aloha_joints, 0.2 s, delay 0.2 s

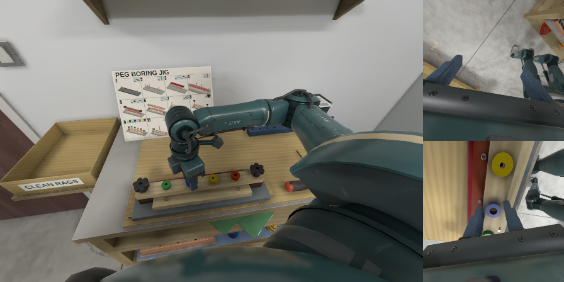R joints 72 48 -79 124 -101 95 -11, 362 -162 90, 0 0 -100, -100 7 0, 36. L joints 48 113 -32 108 110 -102 5, 271 514 289, 0 0 -100, 0 -100 0, 110. Torso joints 427. Base. Head -36 42. Camera 97 -49 501, 60 -44 -67, -59 -81 0
[0.841, 1.972, -0.566, 1.879, 1.925, -1.779, 0.081, 1.00, 1.264, 0.834, -1.382, 2.163, -1.763, 1.651, -0.200, 0.33, 0.427, 0.000, 0.000, 0.000, -0.626, 0.731]

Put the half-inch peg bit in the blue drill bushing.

[0.841, 1.973, -0.566, 1.882, 1.925, -1.779, 0.084, 1.00, 1.311, 0.957, -1.325, 2.191, -1.678, 1.699, -0.303, 0.23, 0.427, 0.000, 0.000, 0.000, -0.625, 0.731]
